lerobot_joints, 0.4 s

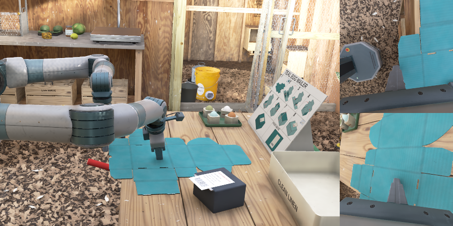R joints 99 33 -105 95 -78 50 -117, 683 -52 867, 18 47 -87, -3 -88 -48, 0. L joints 89 25 -86 120 -92 94 2, 494 52 860, 5 0 -100, 100 -5 5, 0. Torso joints 582. Base. Camera 443 -1368 1510, 19 92 -33, 98 -18 5
{"right_j1.pos": 99.3, "right_j2.pos": 32.9, "right_j3.pos": -104.9, "right_j4.pos": 95.4, "right_j5.pos": -78.2, "right_j6.pos": 49.7, "right_j7.pos": -116.6, "right_grip.pos": 0, "left_j1.pos": 89.4, "left_j2.pos": 24.9, "left_j3.pos": -85.6, "left_j4.pos": 119.6, "left_j5.pos": -91.7, "left_j6.pos": 93.8, "left_j7.pos": 1.7, "left_grip.pos": 0, "t1.pos": 582.0, "forward.pos": 0.0, "left.pos": 0.0, "turn_left.pos": 0.0}

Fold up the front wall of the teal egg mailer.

{"right_j1.pos": 98.5, "right_j2.pos": 32.5, "right_j3.pos": -105.4, "right_j4.pos": 94.9, "right_j5.pos": -78.6, "right_j6.pos": 49.6, "right_j7.pos": -116.8, "right_grip.pos": 0, "left_j1.pos": 91.1, "left_j2.pos": 24.8, "left_j3.pos": -84.2, "left_j4.pos": 117.5, "left_j5.pos": -89.4, "left_j6.pos": 94.9, "left_j7.pos": 0.0, "left_grip.pos": 0, "t1.pos": 580.9, "forward.pos": 0.0, "left.pos": -0.1, "turn_left.pos": 0.0}
